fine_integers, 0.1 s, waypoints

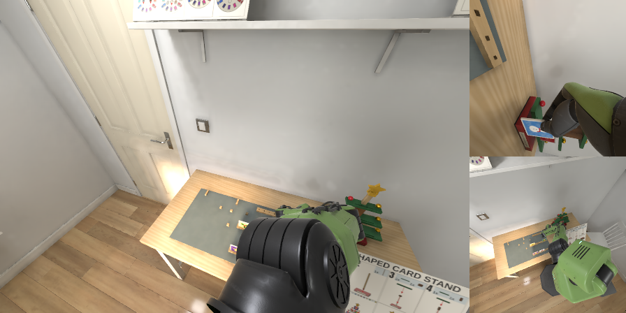R -43 -645 116, -81 -16 -57, 14 -99 9, 0, tips 15 37 124, 17 51 125, 6 45 62, -10 43 55. Base. Head -60 39. Camera 94 -76 879, 39 -68 -63, -87 -50 0
-4340,-64537,11577,26613,1253,-13830,0,1523,3699,12442,1666,5096,12548,630,4464,6238,-1016,4345,5523,0,0,0,-10529,6766

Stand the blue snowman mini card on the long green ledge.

-10543,-65770,13577,26067,697,-13606,99,1746,4733,12041,1788,4324,12294,630,4466,6229,-1013,4252,5609,1,0,-13,-10515,6769
